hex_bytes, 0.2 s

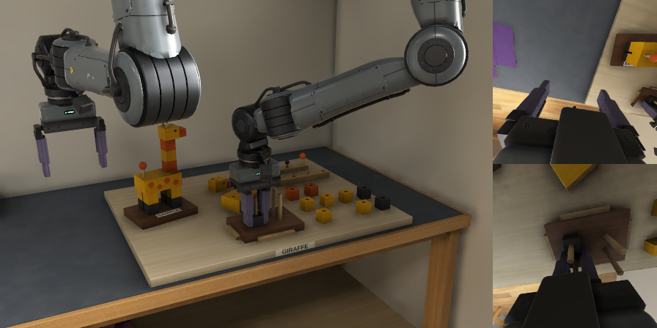R 9 469 1012, 0 100 0, 91 0 41, 24. L -336 322 954, 0 100 0, 90 0 44, 94. Base. Camera 522, -1 33 95, 100 2 0

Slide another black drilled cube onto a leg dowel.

8017FC8008097F47FA95A800800800800800800000800800800
